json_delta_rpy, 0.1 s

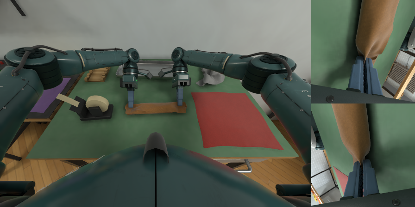R 432 -108 843, -73 0 -68, 68 6 -73, 4. L 422 109 843, -73 0 -68, -68 -4 73, 3. Base. Head 0 50. Camera 106 0 1227, 64 0 -77, 0 -100 0

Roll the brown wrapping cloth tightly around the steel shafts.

{"right": {"position": {"x": 1.5, "y": 0.0, "z": 0.1}, "grip": 0.01}, "left": {"grip": 0.01}}
